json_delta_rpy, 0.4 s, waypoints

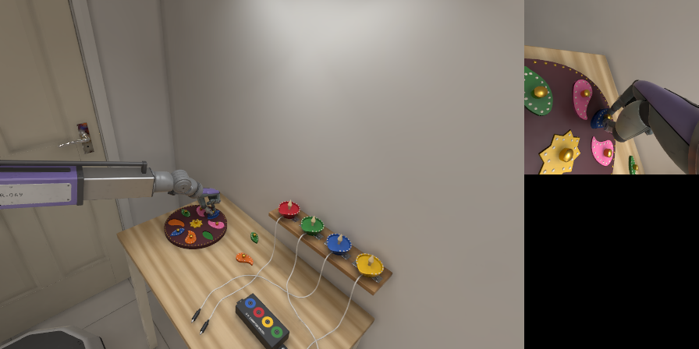R 809 -123 43, 16 -34 -93, 91 41 0, 0, tips 15 39 121, 16 61 122, 7 33 70, -8 29 64, -17 31 57. Base. Camera 293 -934 825, 59 61 -53, 75 -66 8

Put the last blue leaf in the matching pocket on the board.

{"arm": {"position": {"x": -1.9, "y": 0.6, "z": -2.7}, "rotation": {"roll": 0.0, "pitch": 0.1, "yaw": -0.5}, "thumb": {"thumb_x": 1.9, "thumb_y": 12.9, "thumb_z": -5.1}, "index": {"index_x": 1.8, "index_y": -12.4, "index_z": -3.4}, "middle": {"middle_x": -0.1, "middle_y": -0.4, "middle_z": 0.4}, "ring": {"ring_x": -0.2, "ring_y": 0.2, "ring_z": -1.0}, "little": {"little_x": 0.5, "little_y": 0.1, "little_z": 0.6}}}
